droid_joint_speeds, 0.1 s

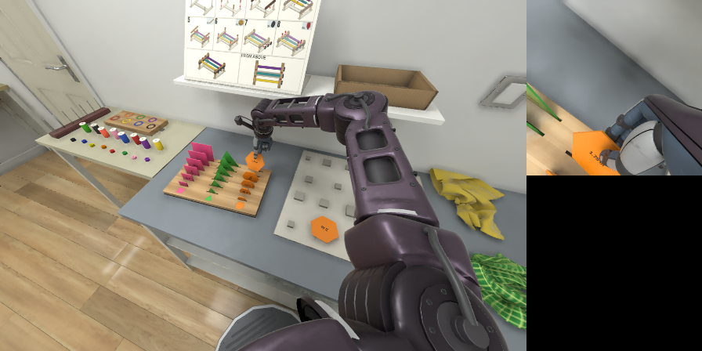R joints 101 43 -119 73 -90 60 -100, 598 -263 109, -15 36 -92, 68 -64 -36, 0, tips 12 30 104, 20 43 106, 5 41 104, -8 36 48, -18 35 43. Torso joints 636. Base. Head -28 47. Camera 122 -40 557, 60 -32 -73, -47 -88 0

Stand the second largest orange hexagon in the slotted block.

[-0.25, -0.08, 0.10, -0.31, 0.12, -0.21, -0.61, 1.00, 0.000, 0.000, 0.000, 0.000, 0.000, 0.000, 0.000, 0.000, 0.000, 0.000, 0.000, 0.000, 0.000, 0.000, 0.000, 0.000, 0.000, 0.000, 0.00, 0.00, 0.00]
